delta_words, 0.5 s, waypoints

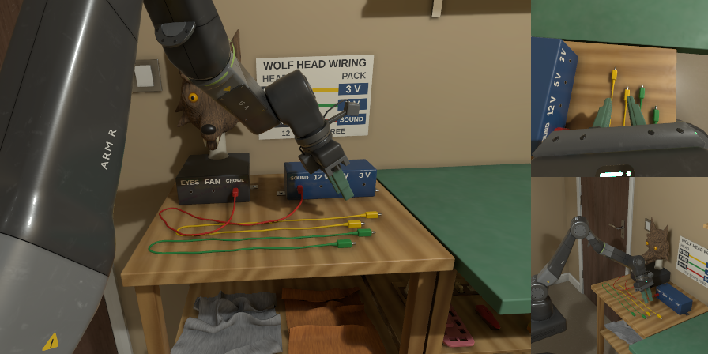R 152 266 638, 47 88 11, 23 0 -97, 28. Camera 347, -1 34 94, 100 3 0

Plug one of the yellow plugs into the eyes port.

R right 8 down 29 near 13 cw 10 tipright 1
